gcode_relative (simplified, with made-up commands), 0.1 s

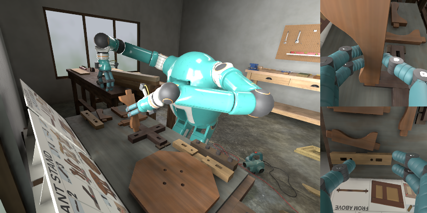R 526 -193 1018, 0 0 -100, -10 99 0, 56, tips 0 -37 145, 12 36 147, -12 37 147. L 516 80 967, 5 -82 -56, -100 -4 -2, 22, tips 0 19 144, 12 -20 146, -12 -20 146. Base. Camera 870 629 1248, -63 -69 -36, -75 66 5

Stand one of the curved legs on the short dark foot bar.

T1 G91 G1 X0.0 Y0.0 Z0.0 A0.0 B0.0 C0.0 S56.6
T2 G91 G1 X-5.9 Y2.4 Z-5.6 A-5.6 B0.0 C-0.1 S6.6
